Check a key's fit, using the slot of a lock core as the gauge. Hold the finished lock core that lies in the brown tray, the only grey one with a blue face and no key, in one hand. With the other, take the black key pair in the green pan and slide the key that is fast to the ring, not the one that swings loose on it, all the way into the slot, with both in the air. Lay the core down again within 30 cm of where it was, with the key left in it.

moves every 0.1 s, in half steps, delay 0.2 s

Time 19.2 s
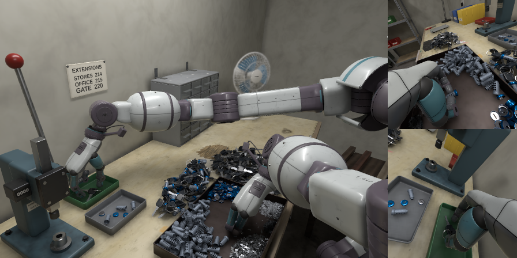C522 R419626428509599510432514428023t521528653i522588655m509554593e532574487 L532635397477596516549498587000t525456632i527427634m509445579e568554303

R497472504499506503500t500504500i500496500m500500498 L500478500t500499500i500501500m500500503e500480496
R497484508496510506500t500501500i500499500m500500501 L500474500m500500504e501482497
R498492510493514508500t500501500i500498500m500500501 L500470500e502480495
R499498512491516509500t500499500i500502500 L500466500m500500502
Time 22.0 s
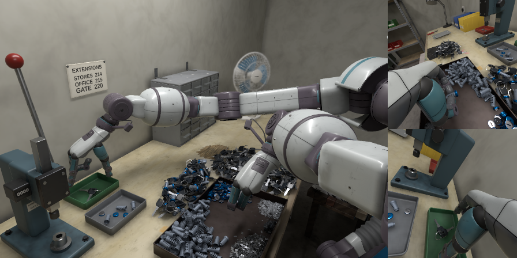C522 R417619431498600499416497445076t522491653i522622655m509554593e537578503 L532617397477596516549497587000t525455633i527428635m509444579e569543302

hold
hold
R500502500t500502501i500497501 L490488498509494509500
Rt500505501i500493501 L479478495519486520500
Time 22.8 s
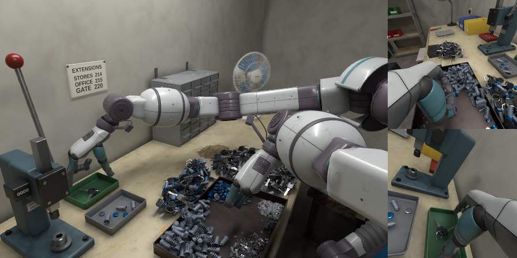C522 R417620431498600499417497444072t522493653i522617654m509554593e538578503 L527612396461588527541490591000t525455633i527428635m509444579e572546296

R500506500i499490500 L473478496523482524500e515580477
R500506500500498500500t499502498i500490494 L472478494523484524500t500496498e521624480
R500506500500498500500t500505499i502490488 L474478493523484524500t501495498i501505498e525634487
R502504499500498500500t500508500i503491484 L475476495524482526500t501494498e526628498
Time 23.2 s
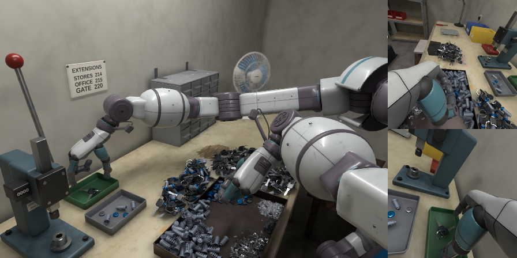C522 R418621431498600499418497443055t521503653i521603653m509554593e538579503 L520606395443575535532480593000t525455633i527428635m509444579e576561291

R503504501500498500500t501508499i503492487 L473476496524482526500t501493497i501506497e526622507
R503504501500498500500t501510492i501496493 L473478496524482526500t501493497i501507497m500500499e528618515
R500506500500498500500t502511484i500496497 L473478496524482526500t501492496i501508496e528614524
R500504500500498500500t502511482 L471478497525482528500e529608530
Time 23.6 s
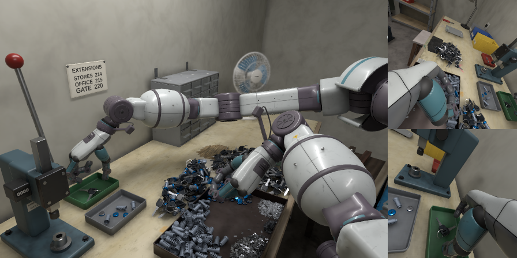C522 R418622431498600499419497442039t522514651i525591636m509554593e538579503 L514600394428557539524468592000t525454633i527428635m509444579e582586293

R502506499500498500500t501508490i500499500 L472478498525482528500i501508496e529604539
R502504499500498500500t499500503i500497500m500500499 L472478498524482526500t502492497e530600545
R500504500500498500500t500498501i500500501m500500501 L472478498524482526500e530596554
R500504500500498500500t500502497 L472480498523482527500e531594561
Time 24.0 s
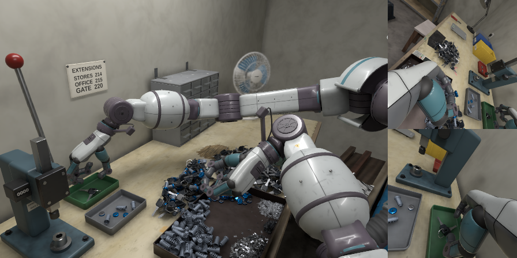C522 R418623431498600499419497441027t524524637i525589635m509554593e538580503 L507594393415536538520456587000t524454632i527429635m509444578e587608300

Ri500501500 L472478498523482527500e533592569
R502502499500498500500t500500499i500499499m500500499 L470478499524480526500e534590579
R502502499t500501499i500500499m500500499 L470478499524480526500e535586590
R501504502500498500500 L471478501524482526500e538582597
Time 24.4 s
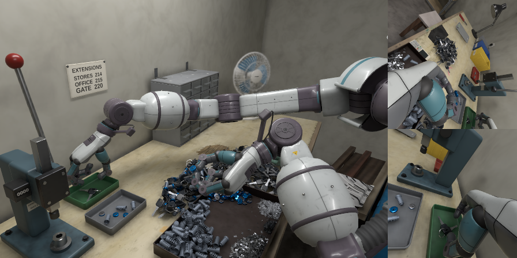C522 R418623431498600499420497440025t524526634i525589635m509554593e538580503 L501588393406515530518444581000t525454633i527429635m509444578e594627314

Ri500501500 L473480500524482526500e539576603
R500502500 L475482499521482523500e537564603
L485490501512488514500e526540568
Le512516528
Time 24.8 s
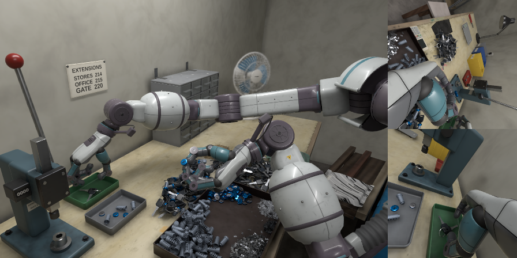C522 R418624431498600499421497439024t524527633i525589635m509554593e538580503 L495583392402495519518434573000t525454633i527429635m509444578e601642335

L500500500t501493497i501507497
L500498500501500502500t501496498i501504498
R500502500 Lt501497499
R500516500
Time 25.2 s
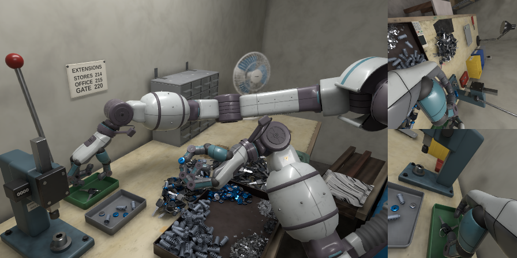C522 R418624431498600499421497439024t524527633i525589635m509554593e538580503 L494582392402492517518433572000t524454633i527428635m509444578e603644339

R500532500
R500538500 Li500504498
R500536500498500501500
R500526500
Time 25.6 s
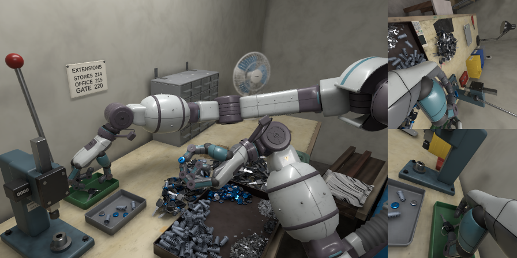C522 R418629431498600499421497439024t524527633i525589635m509554593e539583503 L494582392402491517519433572000t525455633i527428635m509444578e603644339

R500518500
R500514500 L500500500
R502514499
R500508500
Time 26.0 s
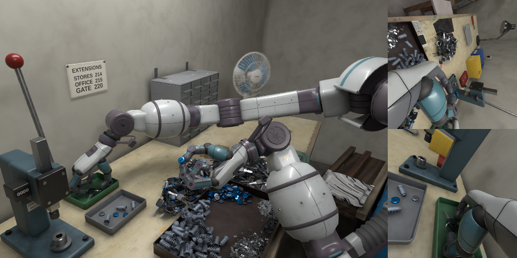C522 R418634431497600498421497439024t524527633i525589635m509554593e539585502 L494582392402491517519433572000t525455633i527428635m509444578e603644339

R500508500
Re499496503
Rt501500501
Ri500500501
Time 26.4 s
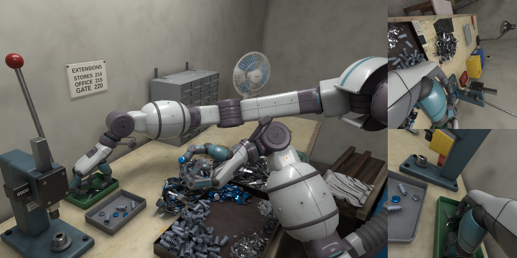C522 R418634431497600498421497439024t523527633i525589635m509554593e539585502 L494582392402491517519433572000t525455633i527428635m509444578e603644339

hold
R501506502t501500501
R501504502t501502500i500498500
Rt500505500i500495500
hold
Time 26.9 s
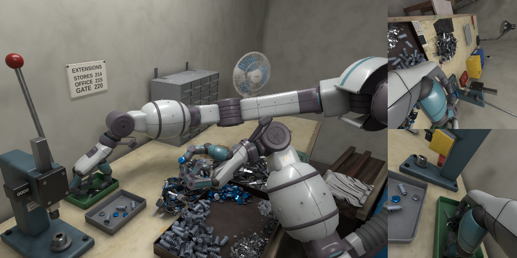C522 R418634431497600498421497439023t524528633i525589635m509554593e539584503 L494582392402491517519433572000t525455633i527428635m509444578e603644339

Ri501495500
Ri500495500
Rt500501500i500495500
Rt500502500i500495500
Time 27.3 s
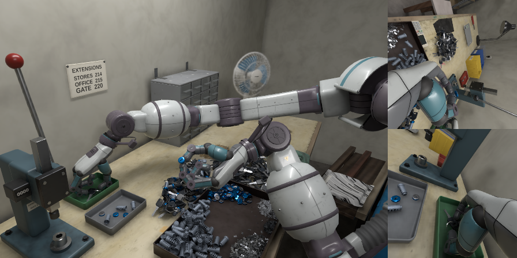C522 R418634431497600498421496439016t524532633i526582635m509554593e539585503 L494582392402491517519433572000t525455633i527428635m509444578e603644339

Rt500503500i500495500
Rt500504500i500495500
Rt501500500i500499500
Rt500502499i500498499m500500499
